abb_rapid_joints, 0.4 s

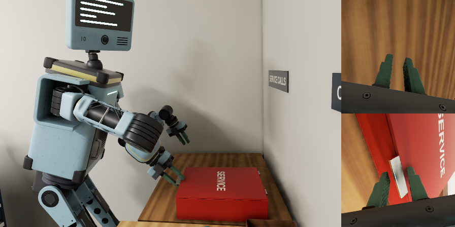R joints 94 32 -121 129 13 -93 33, 416 -152 846, 72 -11 -69, 68 -12 73, 31. L joints 27 26 -7 124 18 -98 86, 465 319 877, 49 7 -87, 81 -40 43, 20. Torso joints 462. Base. Camera 429 -1178 1285, -3 99 -16, 100 2 -6
T_ROB_R: MoveAbsJ [94.4,32.3,-120.6,128.7,12.6,-93.1,32.5], vmax, fine, tool0;
T_ROB_R: g_MoveTo 30.7;
T_ROB_L: MoveAbsJ [26.7,26.4,-6.6,124.0,17.6,-97.8,85.6], vmax, fine, tool0;
T_ROB_L: g_MoveTo 20.0;
Set_torso [461.9];
Set_base [0.0,0.0,0.0];

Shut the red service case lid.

T_ROB_R: MoveAbsJ [93.7,32.5,-120.7,127.1,13.3,-90.8,32.4], vmax, fine, tool0;
T_ROB_R: g_MoveTo 28.0;
T_ROB_L: MoveAbsJ [27.1,26.3,-6.7,123.8,17.5,-98.0,85.6], vmax, fine, tool0;
Set_base [-0.1,0.0,0.0];
